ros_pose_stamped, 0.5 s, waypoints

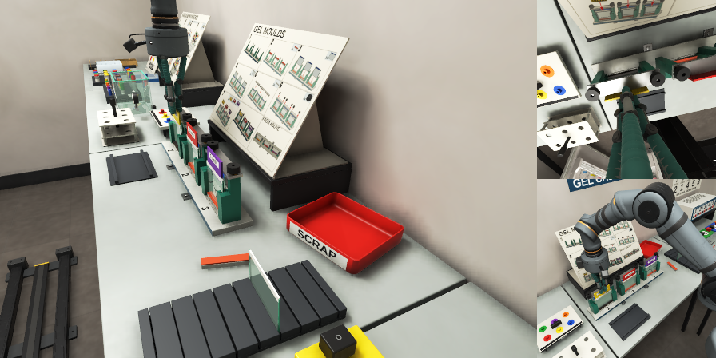R 585 254 135, -1 0 -100, 50 -86 0, 9. Base. Camera 410 -656 399, 40 79 -47, 90 -44 2
pose: {position: {x: 0.5845, y: 0.2545, z: 0.1349}, orientation: {x: -0.966, y: -0.260, z: 0.004, w: 0.000}}
gripper: {position: 0.0089}
base: {forward: 0.0000, left: 0.0000, turn_left: 0.000}

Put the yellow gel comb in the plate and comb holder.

pose: {position: {x: 0.5856, y: 0.2545, z: 0.1485}, orientation: {x: -0.966, y: -0.260, z: 0.003, w: 0.000}}
gripper: {position: 0.0000}
